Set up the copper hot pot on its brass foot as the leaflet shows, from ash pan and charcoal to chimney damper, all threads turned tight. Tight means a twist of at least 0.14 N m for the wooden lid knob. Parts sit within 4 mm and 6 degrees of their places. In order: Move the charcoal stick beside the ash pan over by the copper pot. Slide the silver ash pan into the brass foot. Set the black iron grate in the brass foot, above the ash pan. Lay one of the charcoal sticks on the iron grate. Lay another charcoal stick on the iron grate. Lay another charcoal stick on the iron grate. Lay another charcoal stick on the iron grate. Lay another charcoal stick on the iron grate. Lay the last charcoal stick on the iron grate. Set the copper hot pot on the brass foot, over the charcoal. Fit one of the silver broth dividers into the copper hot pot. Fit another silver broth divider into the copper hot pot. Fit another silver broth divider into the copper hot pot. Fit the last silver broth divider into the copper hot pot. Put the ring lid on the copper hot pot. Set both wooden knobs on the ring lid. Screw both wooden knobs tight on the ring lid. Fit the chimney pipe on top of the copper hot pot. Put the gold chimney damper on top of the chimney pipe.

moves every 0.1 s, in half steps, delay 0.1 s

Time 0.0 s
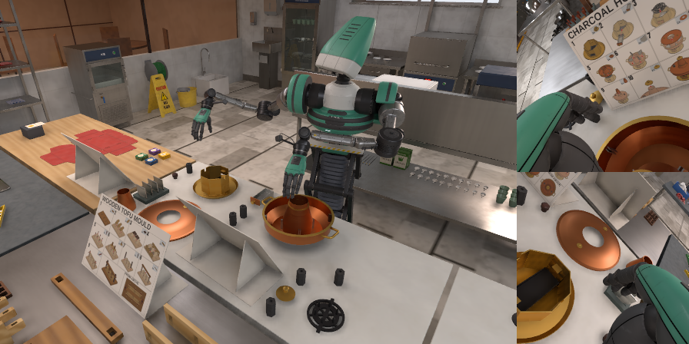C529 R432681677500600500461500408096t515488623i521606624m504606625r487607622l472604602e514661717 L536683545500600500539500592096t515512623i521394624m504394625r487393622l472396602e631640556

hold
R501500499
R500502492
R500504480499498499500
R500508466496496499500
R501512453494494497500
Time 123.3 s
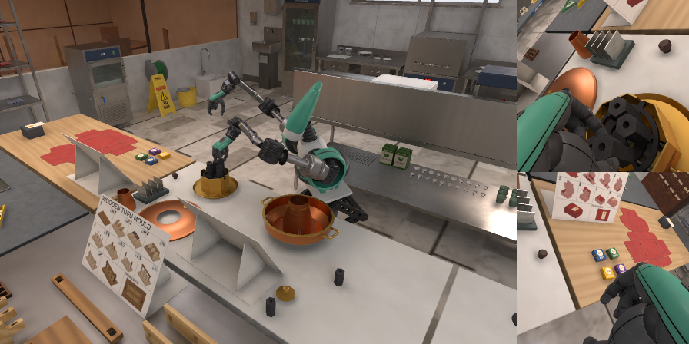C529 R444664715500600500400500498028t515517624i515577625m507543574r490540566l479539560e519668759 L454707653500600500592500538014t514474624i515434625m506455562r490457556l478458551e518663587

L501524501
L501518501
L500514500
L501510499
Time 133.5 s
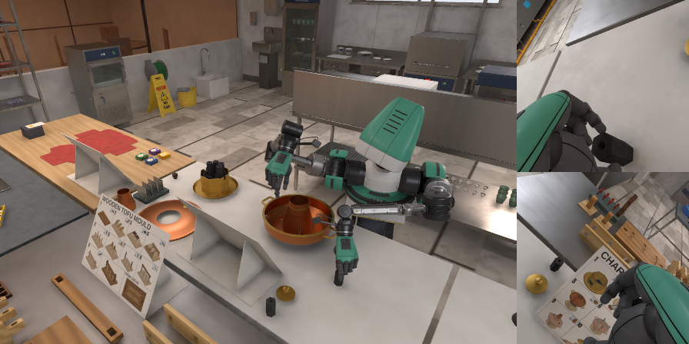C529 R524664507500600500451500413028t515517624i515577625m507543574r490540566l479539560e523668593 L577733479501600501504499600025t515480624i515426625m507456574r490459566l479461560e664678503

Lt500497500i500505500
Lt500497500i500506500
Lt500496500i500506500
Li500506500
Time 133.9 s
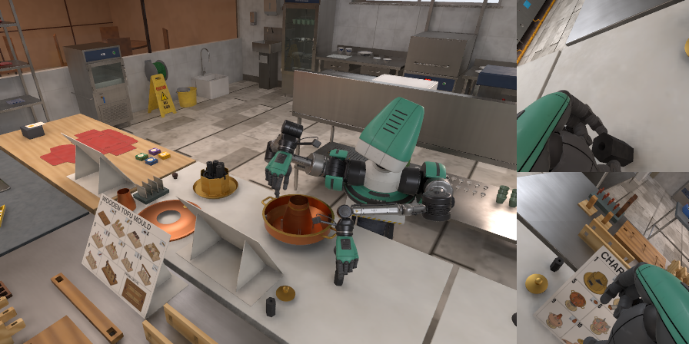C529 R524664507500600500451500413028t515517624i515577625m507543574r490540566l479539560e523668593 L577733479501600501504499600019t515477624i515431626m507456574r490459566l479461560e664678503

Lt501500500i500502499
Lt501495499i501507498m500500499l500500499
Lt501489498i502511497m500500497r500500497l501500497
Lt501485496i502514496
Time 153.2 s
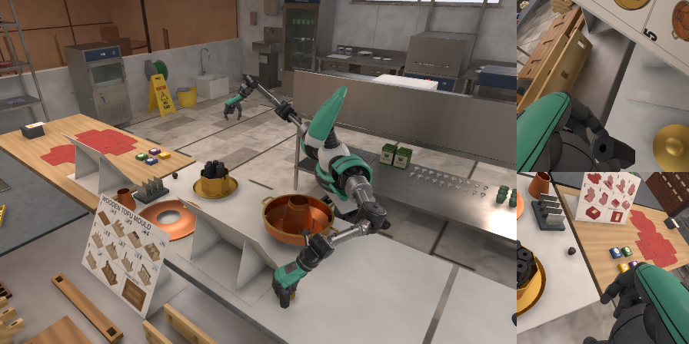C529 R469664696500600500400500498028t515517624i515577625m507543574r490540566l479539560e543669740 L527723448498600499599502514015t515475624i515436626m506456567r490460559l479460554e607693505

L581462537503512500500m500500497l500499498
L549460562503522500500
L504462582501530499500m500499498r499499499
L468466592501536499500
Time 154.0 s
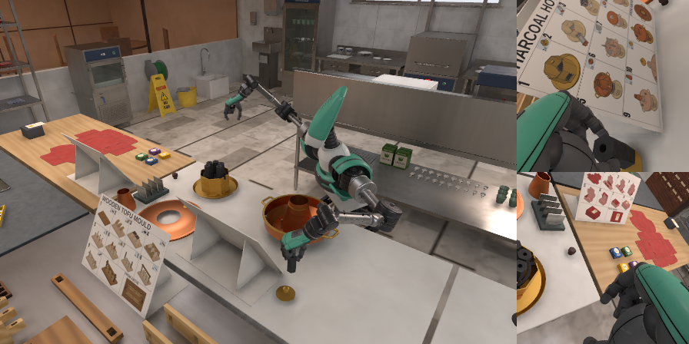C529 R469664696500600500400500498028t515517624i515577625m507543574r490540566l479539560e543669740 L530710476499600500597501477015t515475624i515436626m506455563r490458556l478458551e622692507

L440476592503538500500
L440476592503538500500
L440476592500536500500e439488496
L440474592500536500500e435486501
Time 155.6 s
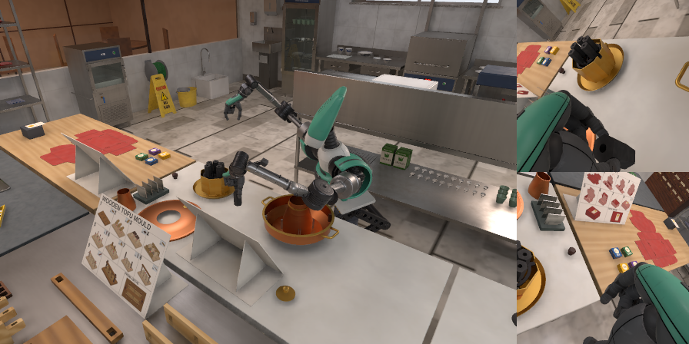C529 R469664696500600500400500498028t515517624i515577625m507543574r490540566l479539560e543669740 L481690551499600501527501404015t515475624i515436626m506455563r490457556l478458551e560680525

L483492528500512500500
R501498499 L494496509
hold
hold
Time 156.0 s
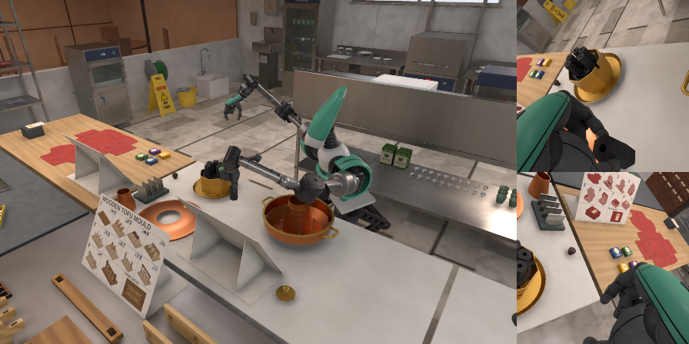C529 R469664696500600500400500498028t515517624i515577625m507543574r490540566l479539560e543669740 L478689556499600501520501402015t515475624i515436626m506455563r490457556l478458551e553678533

B500500499
B502494491
B506482475
B511469457
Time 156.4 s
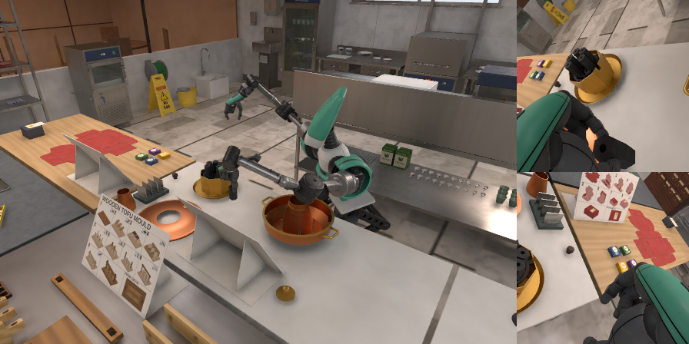C529 R470663699499600501400499499028t515517624i515577625m507543574r490540566l479539560e543669742 L477689559499600501518501402015t515475624i515436626m506455563r490457556l478458551e552678534

B513460443
B515454434
B515451431
B515453434
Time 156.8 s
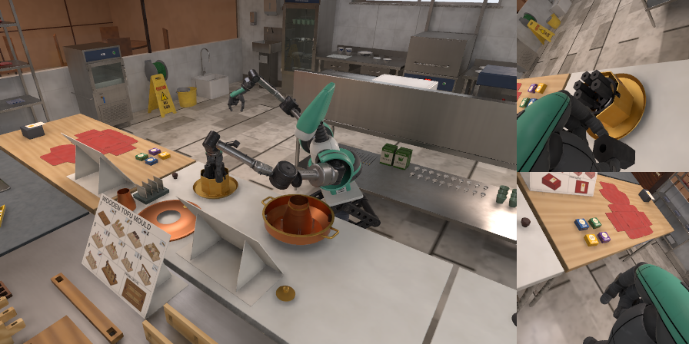C529 R472665740500600500401500516028t515517624i515577625m507543574r490540566l479539560e552669766 L456689601499600501502501400015t515475624i515436626m506455563r490457556l478458551e530678559

B513460443
B510469456
B506481473
hold
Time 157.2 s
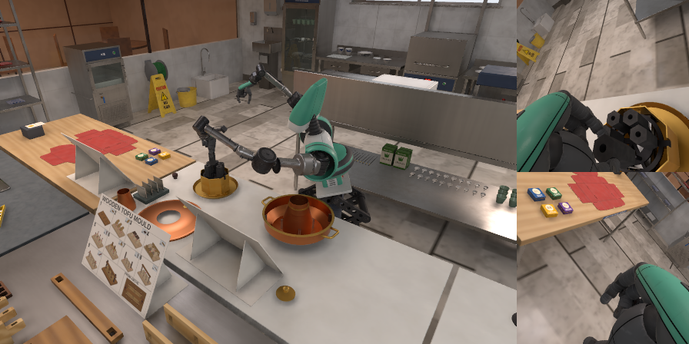C529 R482665776500600499405500530028t515517624i515577625m507543574r490540566l479539560e566669790 L446689640500600500487500401015t515475624i515436626m506455563r490457556l478458551e510678590

hold
hold
hold
hold
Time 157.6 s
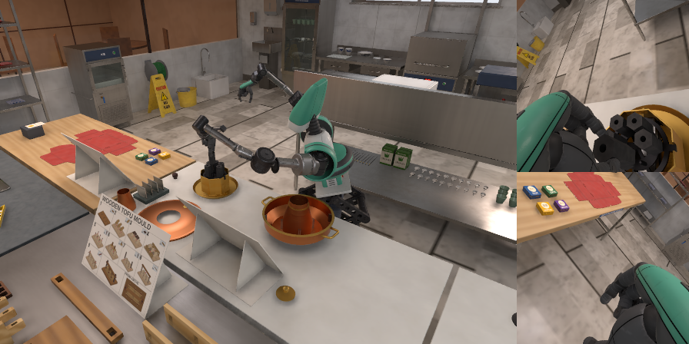C529 R483664775500600500405500531028t515517624i515577625m507543574r490540566l479539560e568669793 L445689640499600501486501401015t515475624i515436626m506455563r490457556l478458551e508678594

hold
hold
hold
L497516492
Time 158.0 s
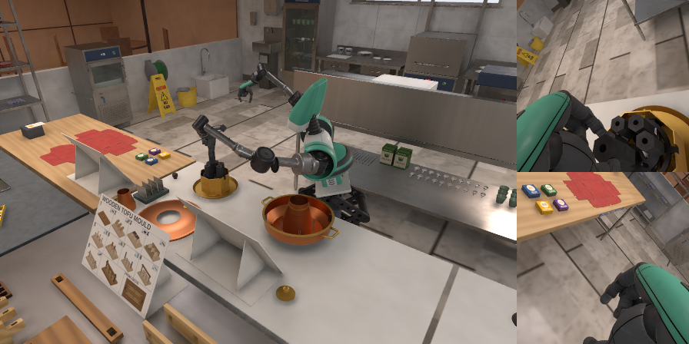C529 R483664776500600500405500531028t515517624i515577625m507543574r490540566l479539560e568669793 L445689641499600501486501401015t515475624i515436626m506455563r490457556l478458551e508678594

L494530489500502500500
L496526490
hold
hold
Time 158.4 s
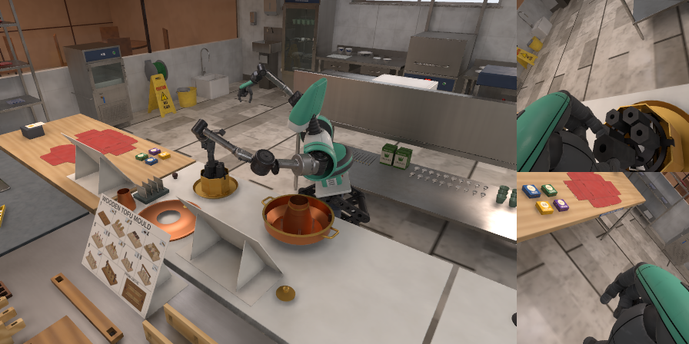C529 R483664776500600500405500531028t515517624i515577625m507543574r490540566l479539560e568669793 L444693639499600501485501401015t515475624i515436626m506455563r490457556l478458551e508680592

hold
hold
hold
L500500503
hold
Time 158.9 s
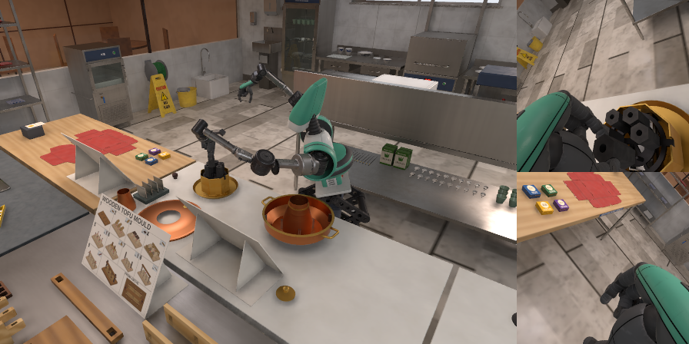C529 R483664776500600500405500531028t515517624i515577625m507543574r490540566l479539560e568669793 L444693640499600501485501401015t515475624i515436626m506455563r490457556l478458551e508680592

hold
hold
L500504506499502499500
L499512510
L499526510499502499500
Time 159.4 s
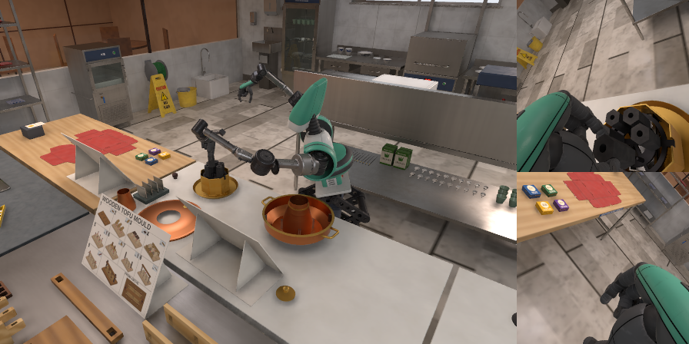C529 R483664776500600500405500531028t515517624i515577625m507543574r490540566l479539560e568669793 L444693640500600501485501401015t515475624i515436626m506455563r490457556l478458551e508680593

L500536503
L500540497
L500538497t500485496
L501532499
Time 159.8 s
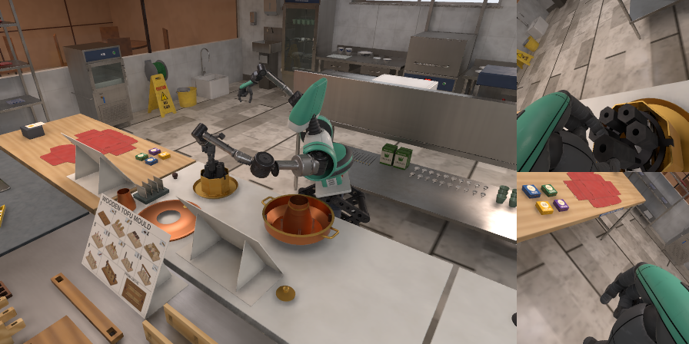C529 R483664776500600500405500531028t515517624i515577625m507543574r490540566l479539560e568669793 L444700641500600500484500401015t515475624i515436626m506455563r490457556l478458551e508684592

L501526501
L501524501
L501526499
L500526497
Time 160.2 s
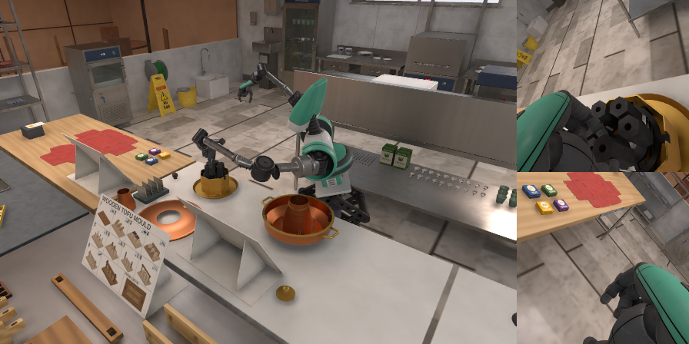C529 R483664776500600500405500531028t515517624i515577625m507543574r490540566l479539560e568669793 L444706641500600500484500401015t514475624i515436626m506455563r490457556l478458551e508687590

L500520500
L501514501e504500493
L501510501
hold
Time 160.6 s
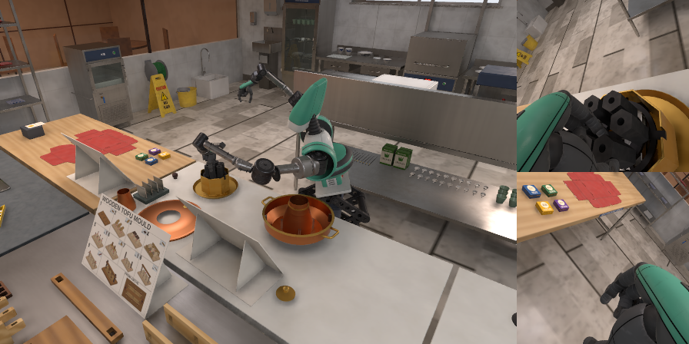C529 R483664776500600500405500531028t515517624i515577625m507543574r490540566l479539560e568669793 L444711641500600500484500401015t514475624i515436626m506455563r490457556l478458551e509689588

hold
hold
Lt501489498i502511497
L499502499t500496499i500504499
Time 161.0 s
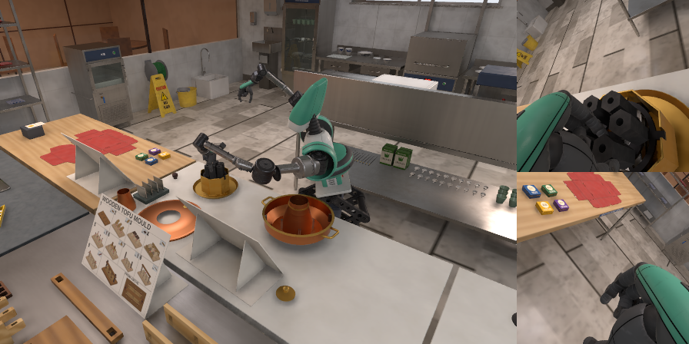C529 R483664776500600500405500531028t515517624i515577625m507543574r490540566l479539560e568669793 L444711641500600500484500401015t514475624i515436626m506455563r490457556l478458551e509689588

Lt500501500i500499500
L500498500t500501500
L500480500t500502500i500498500
L500456500t500502500i500498500
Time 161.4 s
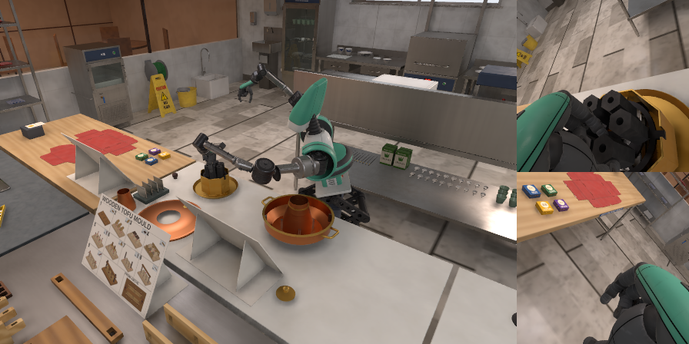C529 R483664776500600500405500531028t515517624i515577625m507543574r490540566l479539560e568669793 L444711641500600500484500401018t514477624i515434626m506455563r490457556l478458551e509689588

L500432500t500505500i500493500m500500502r500501501l500501501
L501416501t500507500i500490499m500499504r500501502
L501410501t501504500m500502507r500502506l501502505
L501414501t501501500i500495500m500502508r500501504l501501504
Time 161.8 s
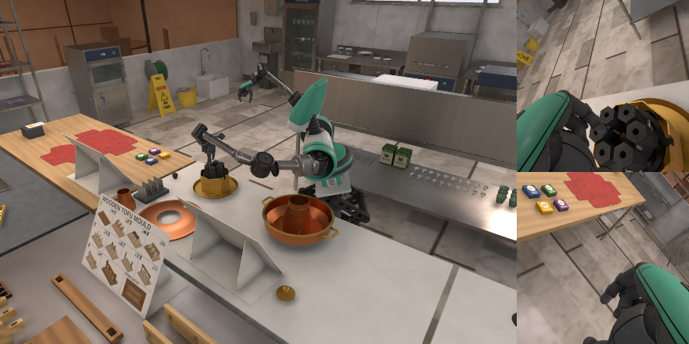C529 R483664776500600500405500531028t515517624i515577625m507543574r490540566l479539560e568669793 L444696641500600500484500401028t514483624i515426625m506454565r490458557l478459552e508683592

L500436500i500499500m500502507r500503504l501502504
L500456500r500501505l500501505
L500476500
L500484500m500500501
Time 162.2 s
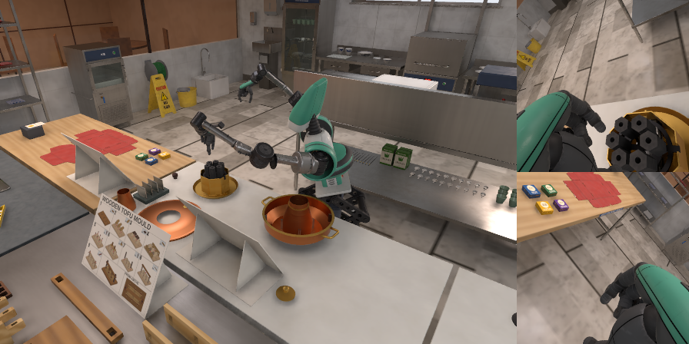C529 R483664776500600500405500531028t515517624i515577625m507543574r490540566l479539560e568669793 L444685641500600500484500401027t515483624i515424625m506457573r490460564l479461558e507675600

L500492500
Lr500500501
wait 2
Lt500501501i500498501m500500501
Lt500507502i502491502m499499512
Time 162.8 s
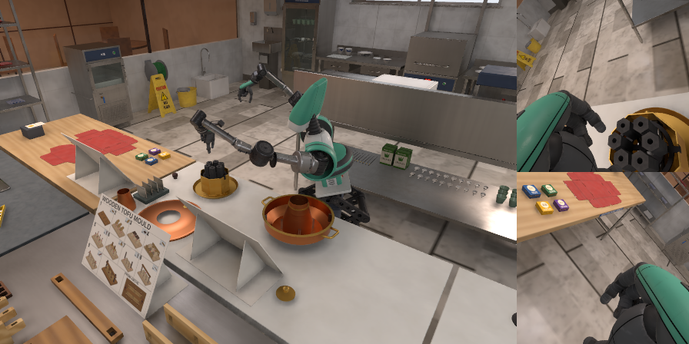C529 R483664776500600500405500531028t515517624i515577625m507543574r490540566l479539560e568669793 L444683641500600500484500401027t515483624i515424625m506457574r490460566l478461560e507673602

Lt500517502i504484502m498486535
Lt500524499i505477499m499463547
Lt500522497i506480497m501442538
Li505486497m502455518
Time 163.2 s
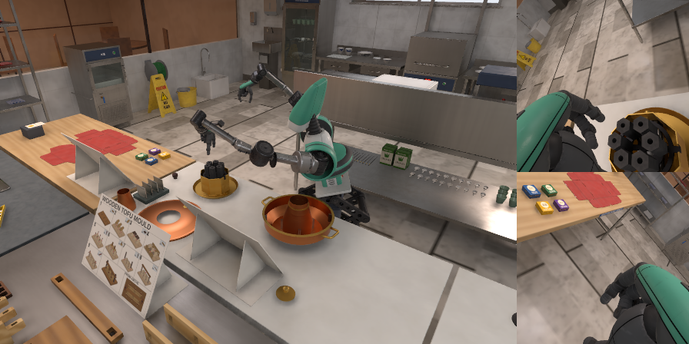C529 R483664776500600500405500531028t515517624i515577625m507543574r490540566l479539560e568669793 L444683641500600500484500401067t515502626i519404626m505436617r490460566l478461560e507673602

Lm501472502
Lm500488499
hold
Rt500499500i500502500m500500501 Lm500496500
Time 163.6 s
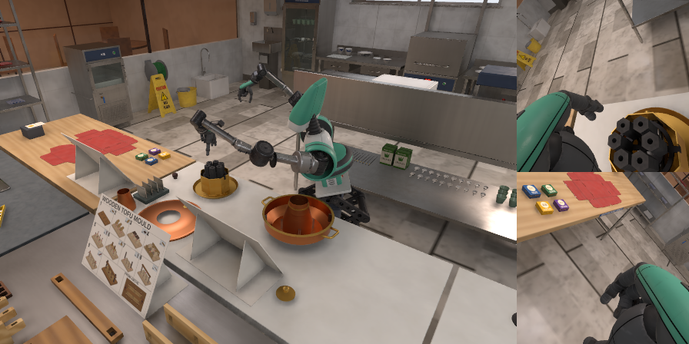C529 R483664776500600500405500531028t515517624i515577625m507543574r490540566l479539560e568669793 L444683641500600500484500401096t515511623i523394624m506396625r490460566l478461560e507673601

Rt500493502i502509502m499501512
Rt500483502i504516502m498514535
Rt500476500i507523500m499544548
Rt500478497i506520497m501558538
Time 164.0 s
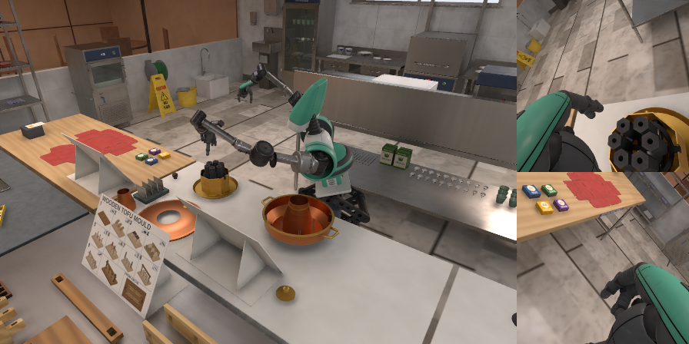C529 R483664776500600500405500531048t515505626i517589627m505548597r490540566l479539560e568669793 L444683641500600500484500401096t515512623i523394624m506394625r490460566l478461560e507673601

Ri505513497m502548518
Rm501527502
hold
hold
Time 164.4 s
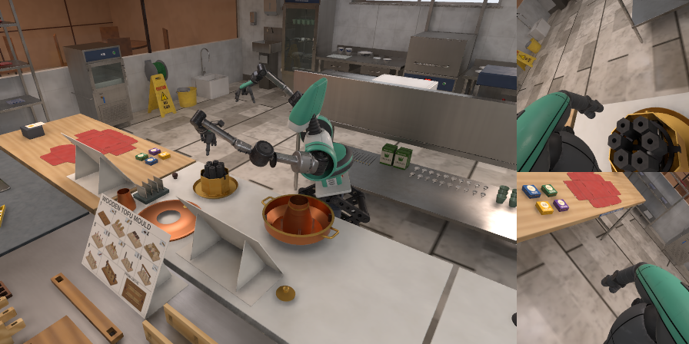C529 R483664776500600500405500531096t515488623i523603625m506604626r490540566l479539560e568669793 L444683641500600500484500401096t515512623i523394624m506394625r490460566l478461560e507673601

B500500502
B499500508
L501498499 B498501518
B498502528
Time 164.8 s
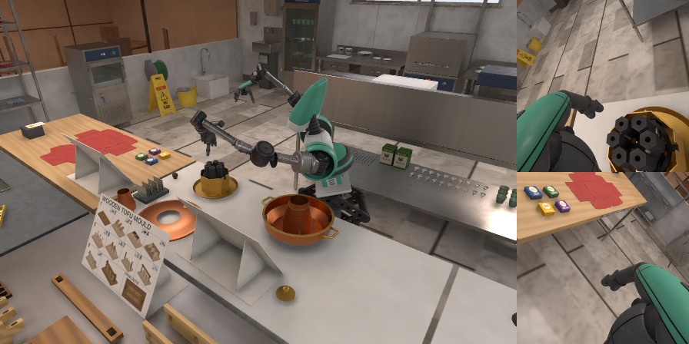C529 R482664774500600500405500530096t515488623i523603625m506606625r490540566l479539560e567669793 L445683639500600500485500401096t515512623i523394624m506394625r490460566l478461560e508673601

B497503538
L500500497 B496504547
B495505555
B494505563
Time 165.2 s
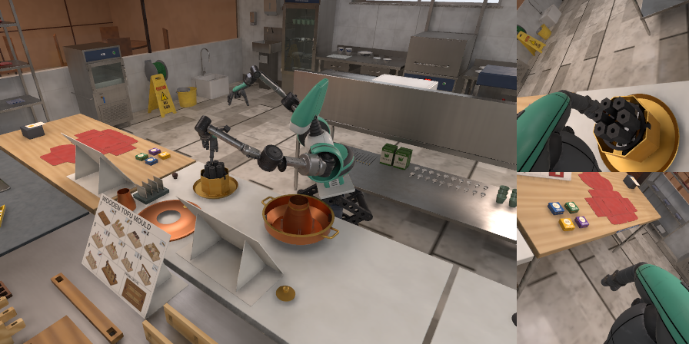C529 R472664758500600500402500518096t515488623i523603625m506606625r490540566l479539560e556669787 L451683619500600500497500400096t515512623i523394624m506394625r490460566l478461560e517673590

B493505570
B493506575
B493507579
B492507583
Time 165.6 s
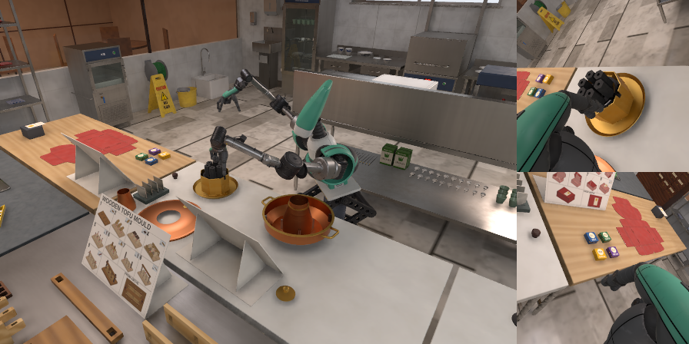C529 R459664727500600500400500498096t515488623i523603625m506606625r490540566l479539560e537669773 L467683587500600500517500401096t515512623i523394624m506394625r490460566l478461560e537673572

B492506585
B492506586
B492507585
B492507583
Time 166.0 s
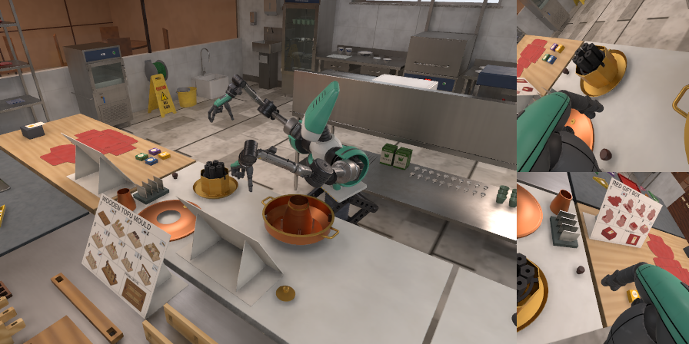C529 R453664687500600500403500474096t515488623i523603625m506606625r490540566l479539560e517669750 L494683553500600500541500409096t515512623i523394624m506394625r490460566l478461560e565673555

B493506581
B493506577
B493506571
B494505565
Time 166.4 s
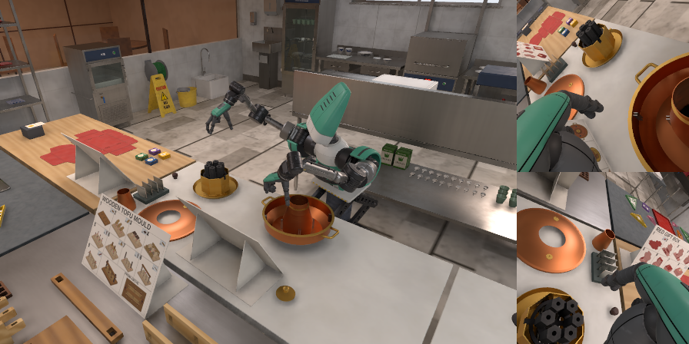C529 R456664649500600500412500453096t515488623i523603625m506606625r490540566l479539560e504669725 L527683528500600500560500420096t515512623i523394624m506394625r490460566l478461560e596673546

B495504558
B496504550
B496504541
B497503531
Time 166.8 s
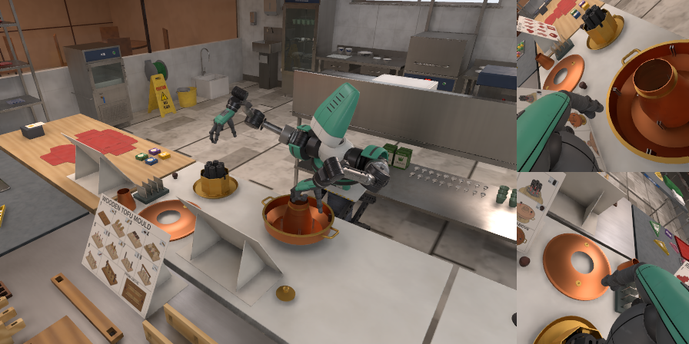C529 R464664623500600500420500440096t515488623i523603625m506606625r490540566l479539560e498669705 L552683515500600500572500431096t515512623i523394624m506394625r490460566l478461560e619673544

B498502521
B499500511
hold
hold
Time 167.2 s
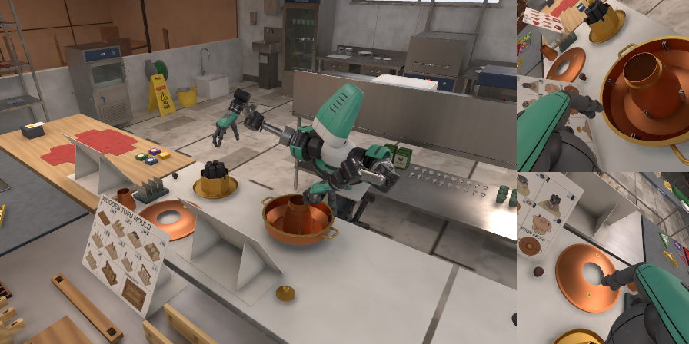C529 R467664615500600500424500435096t515488623i523603625m506606625r490540566l479539560e497669697 L561683512500600500576500435096t515512623i523394624m506394625r490460566l478461560e628673545

hold
hold
hold
hold
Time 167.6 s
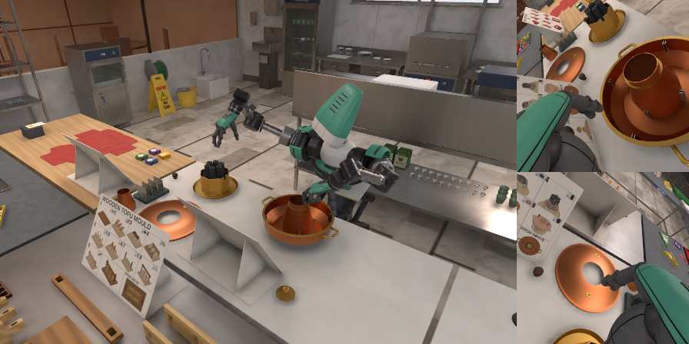C529 R467664616500600500424500435096t515488623i523603625m506606625r490540566l479539560e497669697 L561683512500600500576500435096t515512623i523394624m506394625r490460566l478461560e628673545

hold
hold
hold
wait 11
R510508496499490501500t500506501i500499500m500498500 L504504501501500501500t500494501i500505501m500502500
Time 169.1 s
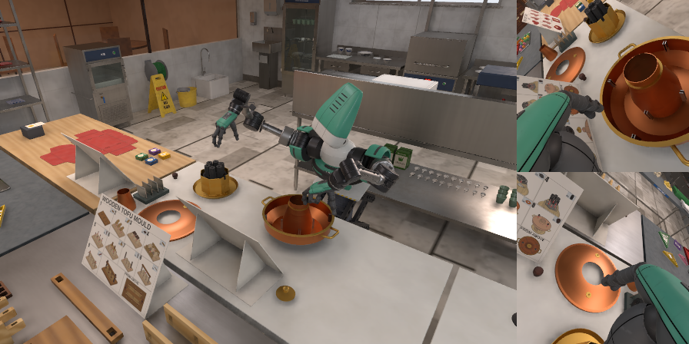C529 R467664616500600500424500436096t515488623i523603625m506606625r490540566l479539560e497669697 L561683512500600500576500434096t515512623i523394624m506394625r490460566l478461560e628673545

R520518491496480504500t500512501i500494500m500493500 L509508503504500504500t500488501i500511501m500508500
R528526486494472506500t500516501i501490500m500488500 L513514504506500506500t500484501i500515501m500513500
R532528484493466507500t500514500m500488500 L516516507504502507500t500487500i501513500m500513500
R534532483492464506500t500513500i500491499m500488500 L518518510506502508500t500488500i501512500m500512500
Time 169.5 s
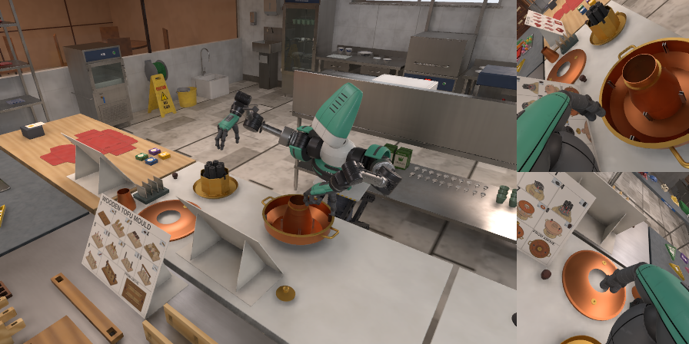C529 R470667614497600497432496427084t515499624i523596626m506599625r490540566l479539560e496672699 L562685512498600502576503435083t515501624i523405625m506401625r490460566l478461560e632676543

R535532484490464504500t500514500i500489500m500488500 L521520510509500508500t500487500i500512500m500512500
R535534484490464504500t500514500i500488500m500488500 L521524510510500510500t500484500i500512500m500512500
R534532483490462504500t500513500i500488500m500488500 L523526508510502510500t500486500i500512500m500512500
R534532483492462503500t500510500i500488500m500488500 L524526510510502510500t500490500i500512500m500512500
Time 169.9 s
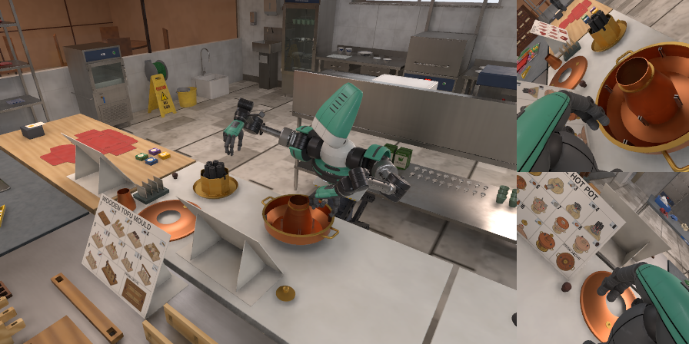C529 R477674610495599490453489412054t515515624i524583625m506584625r490540566l479539560e496678705 L566689515492599507575511434052t515485624i524420625m506416625r490460566l478461560e641683540

R534534483492464503500t500508500i500488500m500488500 L524526510510502510500t500493500i500507500m500512500
R534534483490464502500t500500499i500498500m500498500 L524526510509500511500t500498500i500505500m500507500
R534532483490464502500t501515496i499492498m500492498r500500498l500500498 L523526511509500511500t500498500i500503500m500505500
R532532484489464500500t500501500i500496500m500496500r500500501l501500500 L524528510510502510500t501497499i500503499m500502499
